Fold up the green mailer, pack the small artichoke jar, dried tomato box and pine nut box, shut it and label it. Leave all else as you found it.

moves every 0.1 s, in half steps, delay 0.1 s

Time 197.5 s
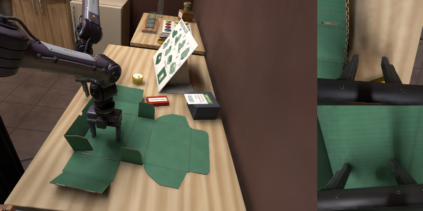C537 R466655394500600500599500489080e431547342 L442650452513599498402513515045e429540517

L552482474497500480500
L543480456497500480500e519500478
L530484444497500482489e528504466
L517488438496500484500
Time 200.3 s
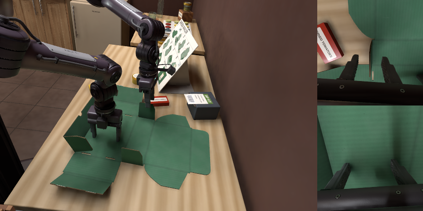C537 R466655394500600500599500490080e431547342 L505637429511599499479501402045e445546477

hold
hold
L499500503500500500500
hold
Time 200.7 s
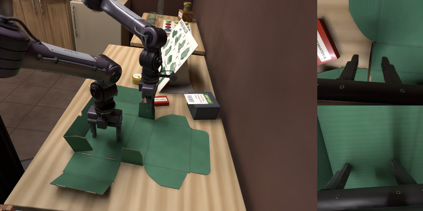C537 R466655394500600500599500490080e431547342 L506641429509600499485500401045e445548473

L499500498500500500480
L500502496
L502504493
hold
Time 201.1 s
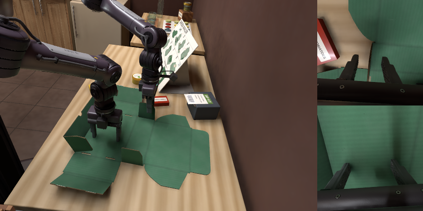C537 R466655394500600500599500490080e431547342 L506642428509600499485500401043e445548472

hold
L500500500500500500475
hold
hold
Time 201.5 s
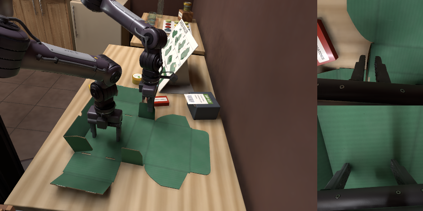C537 R466655394500600500599500490080e431547342 L506642428509600499485500401011e445548471

hold
L496498501
L484492504
L469482507499498498500
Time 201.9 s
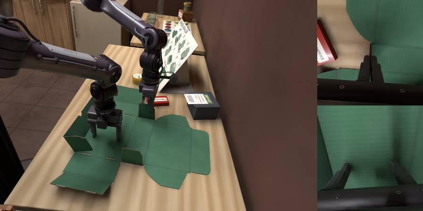C537 R466655394500600500599500490080e431547342 L506642428509600499485500401002e445548471

L452478509500500500500
L443480506501502502500
L441486503499502503500e491498540
L441492501499504503500
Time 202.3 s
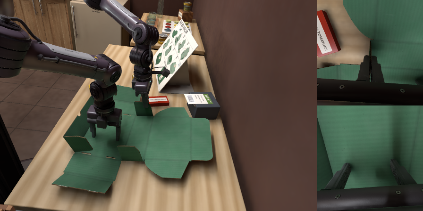C537 R466655395500600500600500492079e431547342 L500639430516599499487501401002e442550484

L438502500499506503500
L437510498498508501500
L435522498498508501500
L432536500498508505500
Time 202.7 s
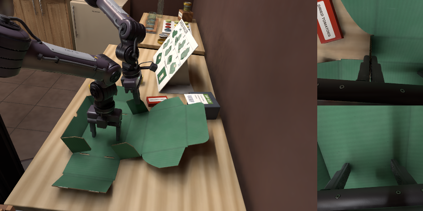C537 R466655395500600500600500491080e431547342 L491637431524597499489501401003e439551495

L432554500499510509500
L437568502502510510500
L448580502
L461584499
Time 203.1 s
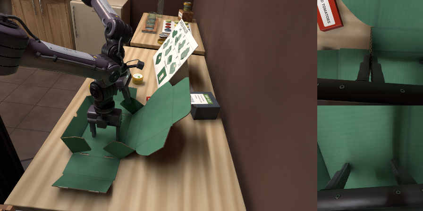C537 R466655395500600500600500491080e431547343 L482639432529596497489500401004e435553501

L482568498
L500548496
hold
hold
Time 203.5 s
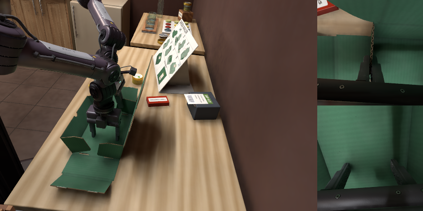C537 R465655395500600500599500490080e431547343 L475646433527596496486500401003e432556502

hold
L496540500500500506500
L485546501502496506500
L476550505501494508500e495514493
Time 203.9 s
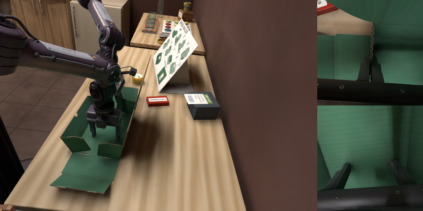C537 R465655395500600500599500489080e431547343 L475646433528596496487500401002e432556502

L472548506502496510500
L479538506
hold
hold
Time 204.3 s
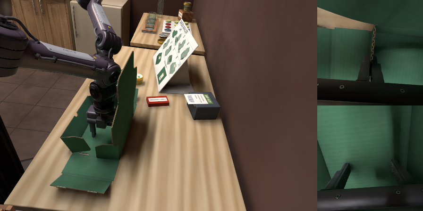C537 R465655395500600500599500489080e431547342 L473649433529596497491500400002e432557503

R495496493499504496496
R489466493499508492487e501478468
R482424498500512487500e501458451
R475396496501520485481e496454444
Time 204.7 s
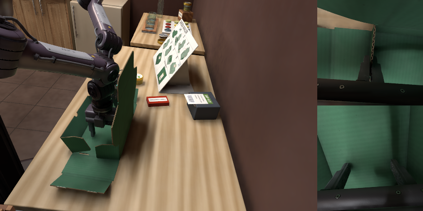C537 R465652394503600500599497486080e431546339 L473649433529596497491500400002e431557503

R471396485506538481500e485462431
R474414471511556477500e474474424
R478442459517572477500e461494425
R483468453521580477500e455506429
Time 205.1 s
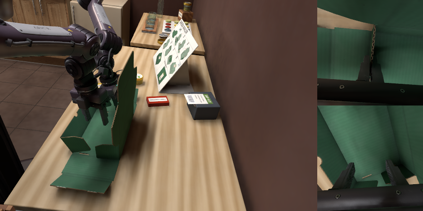C537 R459631391518598501590484459061e428537324 L473649433528596497491500400002e431557503

R485486448522582479500e453512436
R487496449524580478496e451516448
R493510452524580478500e454522455
R501528457524578478488e458528467
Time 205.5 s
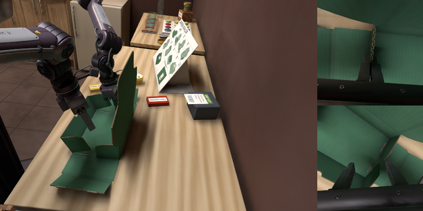C537 R455626380536593501545483413061e417539309 L473649433528596497491500400002e431557503

R517558470521562482500e468534484
R529582485517542487486e480538499
R530580493512526491500e493532509
R523562498508514493500e502518512 L481534507502500510500
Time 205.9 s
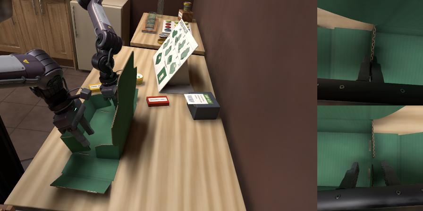C537 R459638373547588495498496400045e410547306 L473649433528596497491500400002e431557503

R511532502504506494500e503510509
R503510503
hold
hold
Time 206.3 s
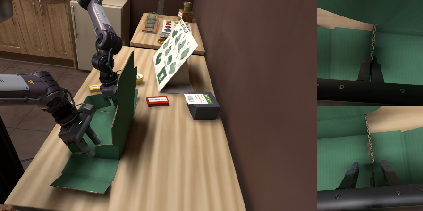C537 R462646372550586495490500400045e410550307 L473649433528596497491500400002e431557503

R499512503500500500495
R496526501500500500484
R504526500
R517520500501500502481
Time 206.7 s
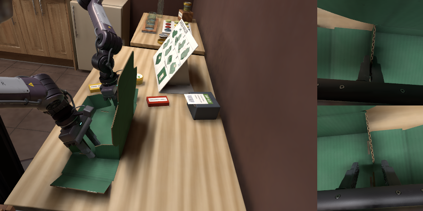C537 R461649373550586495490500400041e410551308 L473649433528596497491500400002e431557503

R519524499
R518524497499500498493
R516524498
R518524502499498496485
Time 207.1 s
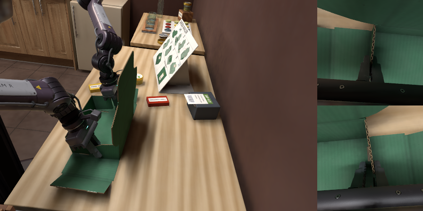C537 R466651372549587495490500401015e411551310 L473649433528596497491500400002e431557503

hold
R502516506
hold
hold
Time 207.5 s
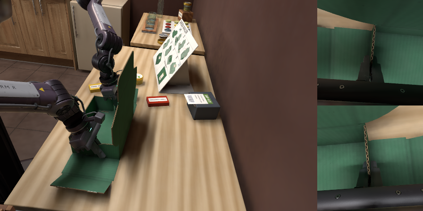C537 R468652371548587495491500400002e412552310 L473649433528596497491500400002e431557503

hold
L481534507501500508523
hold
hold
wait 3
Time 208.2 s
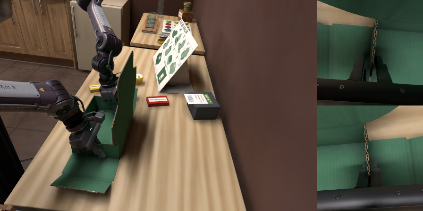C537 R469652372549587495491500400003e412552310 L471653434525597498491500400025e431558502

L500494500
L498472501499500492500
L497444503498500484500
L496412506497500475500e491470540
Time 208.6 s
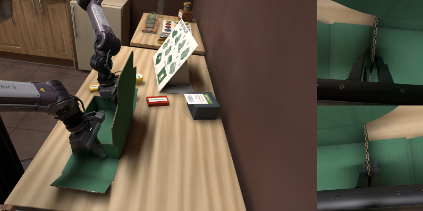C537 R469652372549587495491500400002e412552310 L470649434528596498491500400025e430558503

L497396514497500469494e488460549
L506424551498500477500
L519464591500500489487
L527492614499500498500
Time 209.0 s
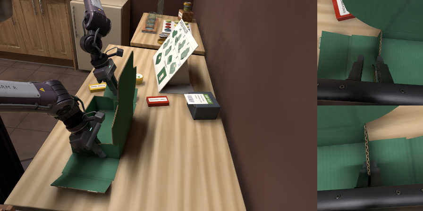C537 R469652372549587495491500400002e412552311 L471631441545589496491500400025e426550515

L528508620500500504485
L528518620e448460549
L528528609501500504495
L520554578
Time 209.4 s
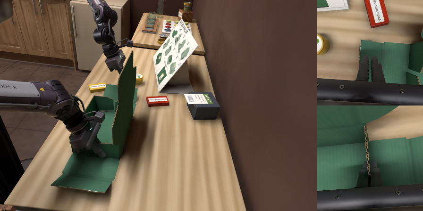C537 R469652372549587495491500400002e412552310 L477633468543590496491500400000e414540530

L509580546
L503582518
L500568504500500500500
L499540498
